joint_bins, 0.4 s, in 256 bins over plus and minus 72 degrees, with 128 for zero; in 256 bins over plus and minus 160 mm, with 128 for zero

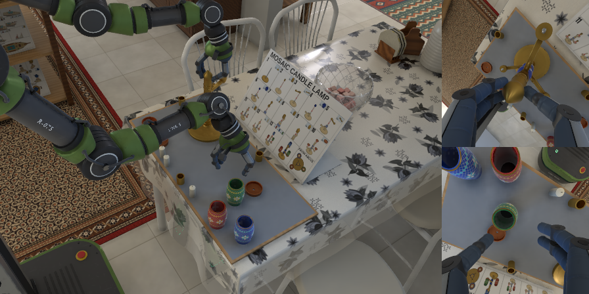R joints -4 21 72 -35 -74 -115, 633 -240 916, 0 1 -100, -56 83 1, 67, tips 0 -42 146, 12 42 147, -12 42 147. L joints -13 54 34 15 -70 139, 738 70 1026, -18 22 -96, 60 -74 -28, 22, tips 0 19 145, 12 -19 146, -12 -20 146. Torso joints 757. Base. Camera 117 -923 1892, 39 57 -72, 84 -54 3

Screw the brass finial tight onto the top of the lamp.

128 128 128 128 128 128 136 128 128 128 128 128 128 128 128 128 128 131 123 139 98 46 14 128 130 130 128 125 130 128 126 130 128 128 128 128
